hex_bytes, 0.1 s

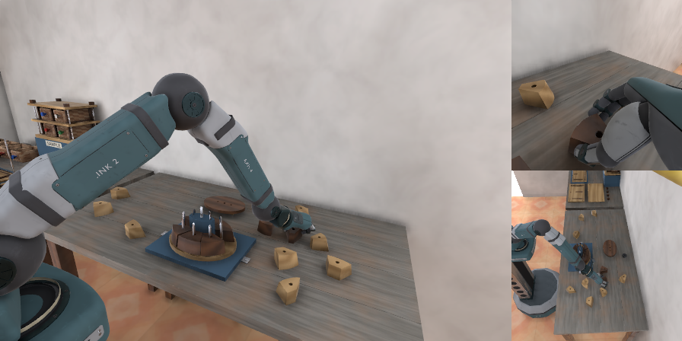R 148 480 772, -2 79 62, 100 0 3, 43, tips 16 17 124, 24 74 125, 6 76 125. Base. Camera 514, 1 34 94, 100 -3 0

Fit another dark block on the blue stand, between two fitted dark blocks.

7F87FE7FF81B7C67DDB60800800800800800800800800800800800800
